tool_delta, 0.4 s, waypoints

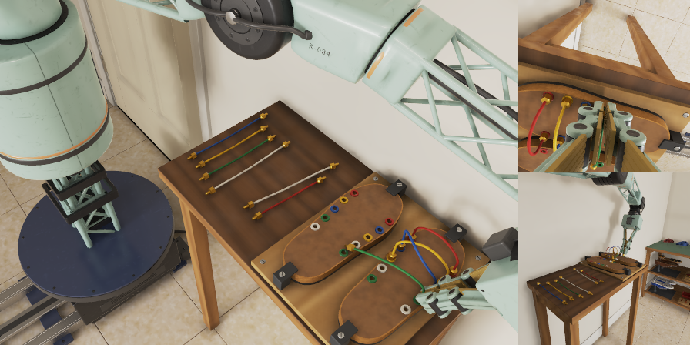R 273 691 342, -31 91 29, -68 0 -73, 3. Base. Camera 760, 0 75 66, 100 0 0

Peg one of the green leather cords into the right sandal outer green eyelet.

R504500515500500500498 B500500500
